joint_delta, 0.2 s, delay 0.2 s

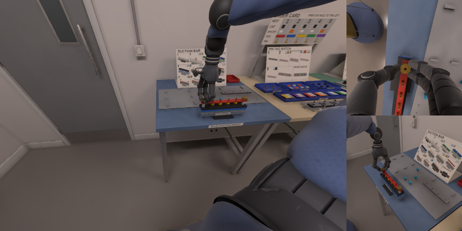R joints -9 129 19 128 -70 33 161, 529 -449 108, -1 -1 -100, 96 -30 0, 18, tips 0 -21 177, 15 20 178, -15 20 178. Torso joints 459. Base. Camera 129 -46 428, 69 -36 -63, -47 -88 0

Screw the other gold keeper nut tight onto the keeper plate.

R509511481500517503141506t500497500i500503500m500503500
